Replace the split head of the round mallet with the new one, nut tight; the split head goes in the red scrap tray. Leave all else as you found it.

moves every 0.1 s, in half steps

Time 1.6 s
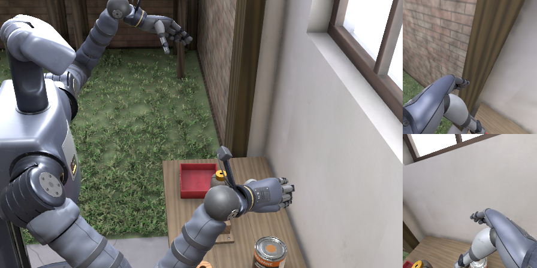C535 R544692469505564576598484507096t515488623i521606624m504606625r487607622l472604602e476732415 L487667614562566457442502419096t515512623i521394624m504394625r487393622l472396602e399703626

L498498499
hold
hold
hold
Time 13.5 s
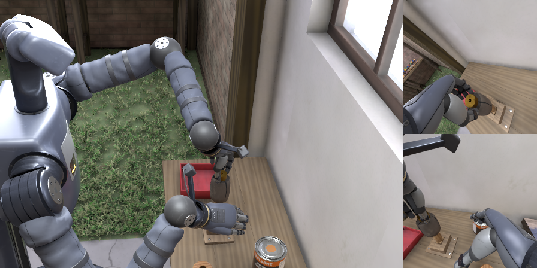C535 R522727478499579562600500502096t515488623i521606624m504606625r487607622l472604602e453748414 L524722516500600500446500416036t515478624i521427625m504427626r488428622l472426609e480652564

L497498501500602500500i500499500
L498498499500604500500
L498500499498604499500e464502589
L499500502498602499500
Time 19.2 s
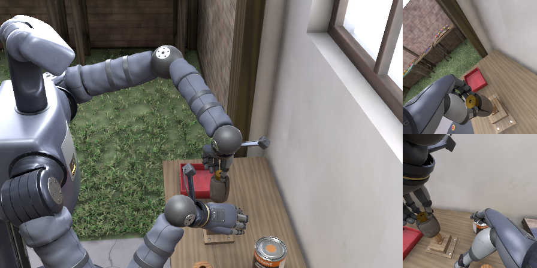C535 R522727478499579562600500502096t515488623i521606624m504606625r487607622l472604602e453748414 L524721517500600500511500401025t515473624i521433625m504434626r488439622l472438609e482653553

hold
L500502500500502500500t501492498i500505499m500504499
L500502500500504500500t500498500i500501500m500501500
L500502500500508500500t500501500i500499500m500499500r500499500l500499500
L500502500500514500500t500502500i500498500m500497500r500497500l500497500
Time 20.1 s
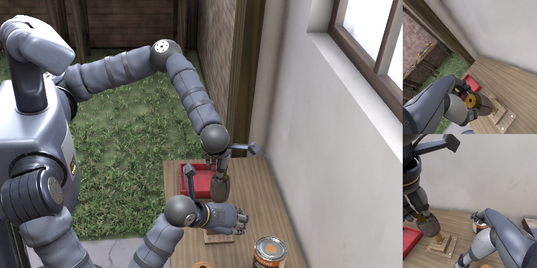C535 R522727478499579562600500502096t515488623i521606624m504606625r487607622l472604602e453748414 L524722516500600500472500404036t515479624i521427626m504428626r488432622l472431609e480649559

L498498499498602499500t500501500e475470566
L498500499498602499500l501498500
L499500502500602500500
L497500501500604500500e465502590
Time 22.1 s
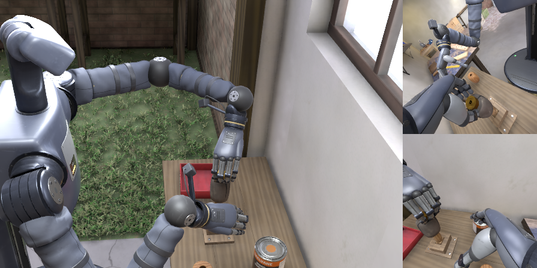C535 R522727478499579562600500502096t515488623i521606624m504606625r487607622l472604602e453748414 L523722517500600500532501595038t515480624i521427626m504427626r488426622l473425609e475680589

hold
L500500500
hold
Lt500495500i500506500m500506500r500505500l500505500
hold
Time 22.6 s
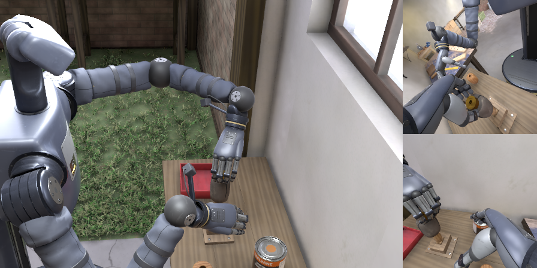C535 R522727478499579562600500502096t515488623i521606624m504606625r487607622l472604602e453748414 L523722517500600500533501594036t515479624i521428626m504427626r488427622l473425609e475680589

L500502500t500495500i500506500m500506500r500505500
Lt500496500i500506500m500506500r500505500l500505500
L500500500t500496500i500506500m500506500r500505500l500505500
Lt500501500i500504500m500501500r500505500l500505500
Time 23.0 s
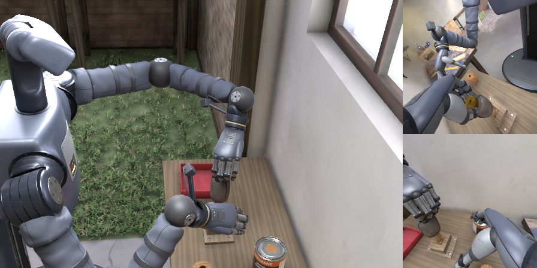C535 R522727478499579562600500502096t515488623i521606624m504606625r487607622l472604602e453748414 L523722517500600500533500594026t515475625i521435626m504434626r488434622l473432609e475681589

Lt500495499i500503499m500501499r500506500l500506500
Lt501489497i499504498m500502498
Lt501485496i499506498m500503498
hold
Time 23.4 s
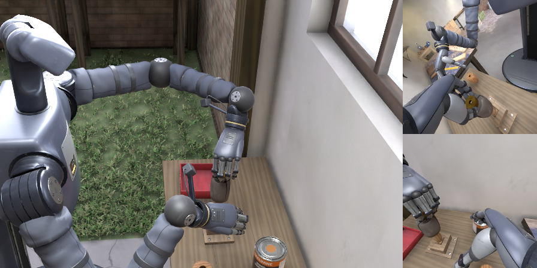C535 R522727478499579562600500502096t515488623i521606624m504606625r487607622l472604602e453748414 L523722517500600500533500594024t515474624i521435626m504434625r488440622l472438609e475681589

L500500500501488498500i500508498m501505498r500501500l500501500
L500498500501468498500m501506498e484490528
L500498500502442501500
L500500500502418501500
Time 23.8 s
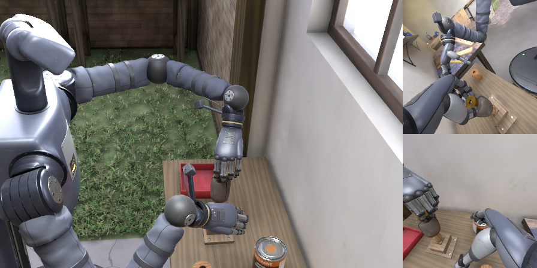C535 R522727478499579562600500502096t515488623i521606624m504606625r487607622l472604602e453748414 L523722517500600501510499600023t515473624i522435626m504434625r488441622l472439609e472679594

L498498499500408500500e459460553
L498498499498412499500e467444539
L498500499500418500500
L499500497499422502500
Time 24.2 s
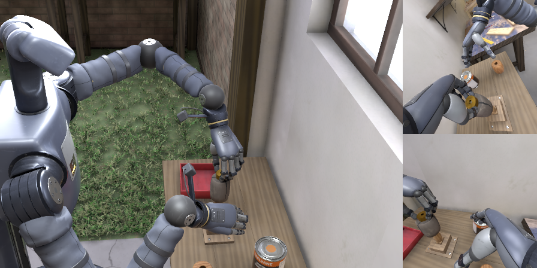C535 R522727478499579562600500502096t515488623i521606624m504606625r487607622l472604602e453748414 L523722517500600501447500585023t515473624i522435626m504434625r488441622l472439609e465669602

L501500498499424502500e496448494
L500500500500422500500
L501500498502418501500
L501500498501412503500
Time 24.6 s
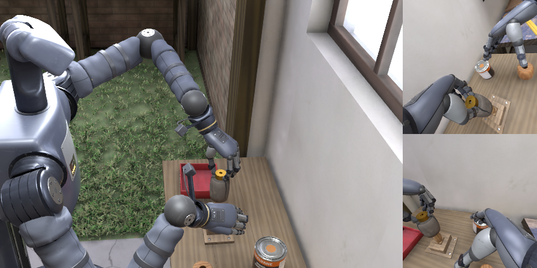C535 R521727478499579562600500502096t515488623i521606624m504606625r487607622l472604602e453749414 L523722516500600500409500542023t515473624i522435626m504434625r488441622l472439609e466661599

L501500498500404500500e537478440
L501500498500396500500
L501500498502394501500
L503500499501392503500e544494408
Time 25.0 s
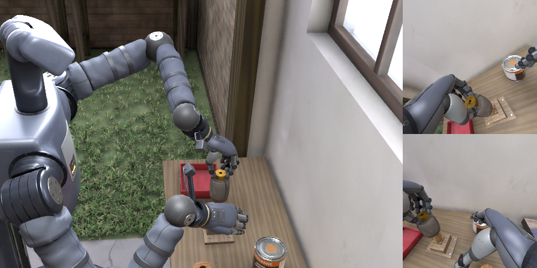C535 R522727478499579562600500502096t515488623i521606624m504606625r487607622l472604602e453748414 L524722516501600500405500469023t515473624i522435626m504434625r488441622l472439609e475658585

L500500500501392503500
L500500500501394503500e534510412
L498502499501394503500e524492409
L498502499501394503500e512472410
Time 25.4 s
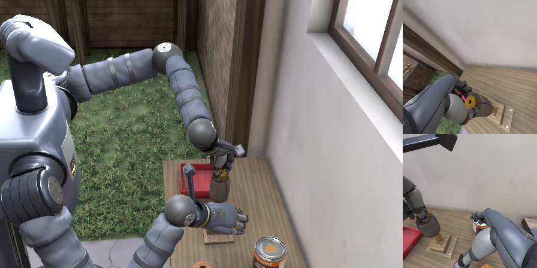C535 R522727478499579562600500502096t515488623i521606624m504606625r487607622l472604602e453748414 L524722517500600500457500410023t515473624i522435626m504434625r488441622l472439609e481657566

L498500499501408503500e505472424
L498500499501430503500e500478442
L500500500500456500500e498484463
hold
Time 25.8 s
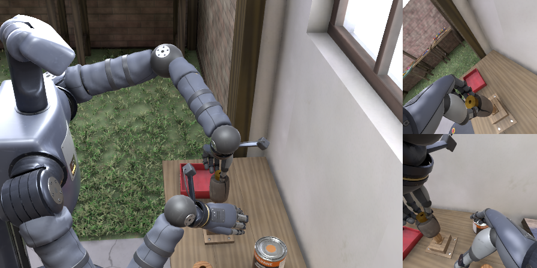C535 R522727478499579562600500502096t515488623i521606624m504606625r487607622l472604602e453748414 L524721517500600500510500400023t515473624i522435626m504434625r488441622l472439609e482652553

hold
Lt502488498m500505499
Lt501494499i499504499m500502499
L500500500500502500500t500501500i500499500m500499500
L500502500500508500500t500502500i500498500m500498500r500498500l500498500
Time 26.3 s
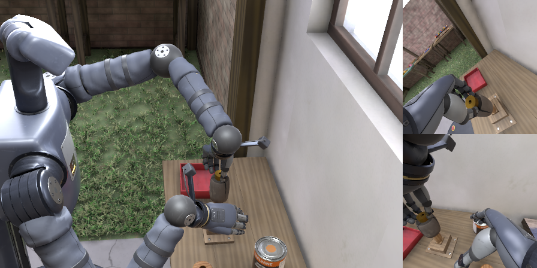C535 R522727478499579562600500502096t515488623i521606624m504606625r487607622l472604602e453748414 L524721517500600500510500401025t515474624i521435626m504433625r488441622l472439609e482652553

L500500500500514500500t500503500i500497500m500497500r500496500l500496500
L500500500500530500500t500504500i500496500m500496500r500495500l500495500
L498500499500548500500t500505500i500493500m500495500r500490500l500490500
L498500499498572499500t500503500r500489500l500489500e487474538
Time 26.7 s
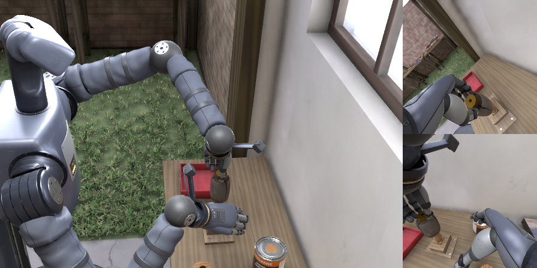C535 R522727478499579562600500502096t515488623i521606624m504606625r487607622l472604602e453748414 L524722516500600500487500401033t515478624i522430626m504429625r488435622l472433609e481650556

L500498500498592499500
L497498501500602500500i499500500
L498500499500604500500e473480576
L498500499498602499500
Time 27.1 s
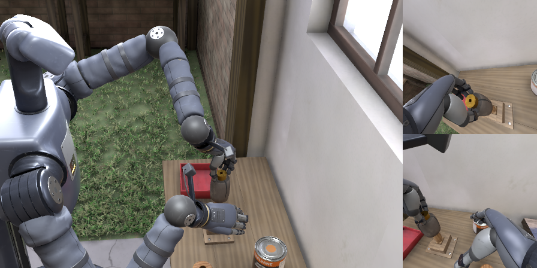C535 R522727478499579562600500502096t515488623i521606624m504606625r487607622l472604602e453748414 L524722516500600500424500435037t515480624i521427626m504427625r488426622l472425609e476644570

L497498501498602499500e464500589
L497498501498604499500
L499500502498602499500e462516584
L499500502500592500500
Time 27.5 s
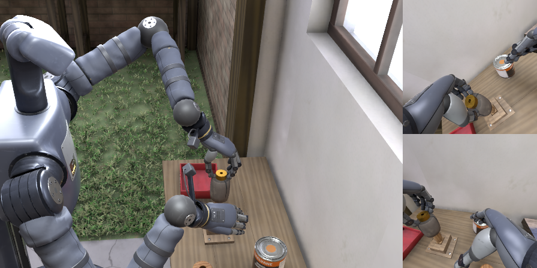C535 R522727478499579562600500502096t515488623i521606624m504606625r487607622l472604602e453748414 L523722516500600500400500508037t515480624i521427626m504427625r488426622l472425609e468646588

L499500502500584500500e472508546
L501500503497576501500
L504498502498570499500
L502500501498566499500
